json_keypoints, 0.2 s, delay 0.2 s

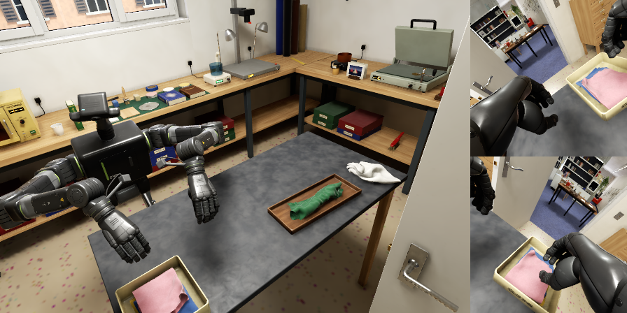R 680 -96 188, 15 18 -97, 97 18 18, 20, tips 15 30 124, 21 64 125, 4 64 125, -13 65 122, -28 67 110. L 678 95 188, 16 -18 -97, -97 17 -19, 21, tips 15 -29 124, 21 -65 125, 4 -65 125, -12 -65 122, -28 -67 109. Base. Camera 1294 -153 823, -70 46 -54, 59 80 -8
{"right": {"points": [661.4, -117.3, 304.6, 660.4, -99.2, 184.3, 698.8, -92.2, 191.6], "thumb": [15.2, 29.5, 124.4], "index": [21.1, 64.2, 125.2], "middle": [3.9, 64.3, 124.9], "ring": [-12.7, 65.0, 121.6], "little": [-27.8, 67.2, 109.6]}, "left": {"points": [659.1, 116.9, 304.0, 658.7, 99.0, 183.7, 697.9, 92.0, 191.4], "thumb": [14.8, -29.2, 124.1], "index": [20.8, -64.8, 124.9], "middle": [4.4, -64.8, 125.2], "ring": [-12.3, -64.6, 122.0], "little": [-28.0, -66.6, 109.1]}, "base": [0.0, 0.0, 0.000]}

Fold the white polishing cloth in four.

{"right": {"points": [661.4, -116.3, 304.7, 660.5, -98.4, 184.4, 698.8, -91.4, 191.7], "thumb": [15.1, 29.6, 124.4], "index": [21.0, 64.6, 125.2], "ring": [-12.1, 65.0, 121.8]}, "left": {"points": [659.1, 118.0, 304.0, 658.8, 99.8, 183.7, 697.9, 92.8, 191.4], "thumb": [14.8, -28.7, 124.2], "index": [20.7, -65.5, 124.9], "little": [-28.2, -66.8, 109.3]}, "base": [-0.1, 87.5, 0.001]}
